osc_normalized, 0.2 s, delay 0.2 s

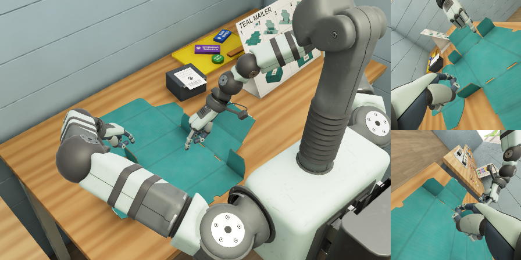R 458 -59 131, -2 0 -100, 25 97 0, 0, tips 28 65 79, 24 92 102, 5 34 54, -9 32 49. L 588 156 122, -2 1 -100, -27 96 1, 0, tips 28 -66 80, 24 -92 102, 4 -34 54, -9 -31 49. Base. Camera -196 485 1010, 56 -44 -70, -62 -78 0

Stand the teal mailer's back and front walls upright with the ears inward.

[-0.002, 0.000, 0.001, 0.000, 0.000, 0.000, 1.00, 0.000, 0.000, 0.000, 0.000, 0.000, 0.000, 0.000, 0.000, 0.000, 0.000, 0.000, 0.000, -0.003, -0.001, 0.002, 0.000, 0.000, 0.000, 1.00, 0.000, 0.000, 0.000, 0.000, 0.000, 0.000, 0.000, 0.000, 0.000, 0.000, 0.000, 0.000, 0.000, 0.000, 0.000]
